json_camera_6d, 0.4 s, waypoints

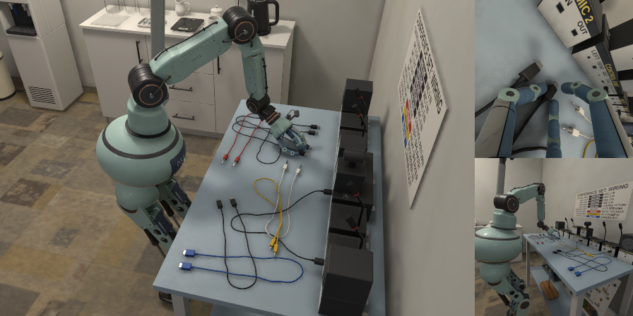R 251 -36 1655, 67 75 -1, -26 22 -94, 27, tips 0 -21 146, 19 11 146, -18 11 146. Base. Camera 1027, 0 -78 -62
{"arm": {"position": [0.251, -0.036, 1.655], "rotation": [0.698, -0.630, -0.340, -0.261, 0.219, -0.940], "gripper": 0.027, "thumb": [0.000, -0.021, 0.146], "index": [0.019, 0.011, 0.146], "middle": [-0.018, 0.011, 0.146]}, "base": [0.000, 0.000, 0.000]}

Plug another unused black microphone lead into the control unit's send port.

{"arm": {"position": [0.251, -0.028, 1.661], "rotation": [0.700, -0.625, -0.345, -0.269, 0.217, -0.938], "gripper": 0.020, "thumb": [0.000, -0.021, 0.147], "index": [0.018, 0.011, 0.146], "middle": [-0.018, 0.011, 0.147]}, "base": [0.000, 0.000, 0.000]}
